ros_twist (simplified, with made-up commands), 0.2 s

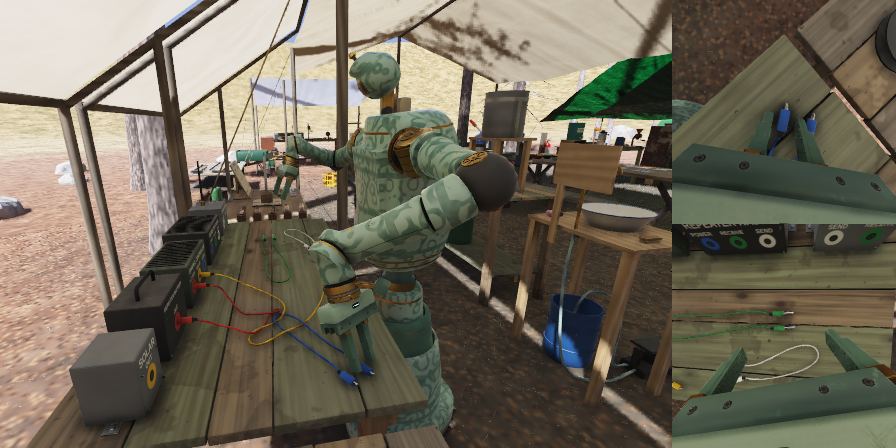R 396 -324 182, 37 11 -92, 24 -97 -2, 110. L 279 512 24, -21 32 -92, 82 57 1, 31. Base. Camera 427 1017 447, -19 -94 -29, -98 20 -1

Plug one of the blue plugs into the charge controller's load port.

right_twist: {linear: {x: 0.000, y: 0.000, z: 0.000}, angular: {x: 0.00, y: 0.00, z: 0.00}}
right_gripper: {position: 0.110}
left_twist: {linear: {x: 0.000, y: 0.001, z: -0.025}, angular: {x: 0.00, y: 0.00, z: 0.00}}
left_gripper: {position: 0.031}
cmd_vel: {linear: {x: 0.000, y: 0.000}, angular: {z: 0.00}}
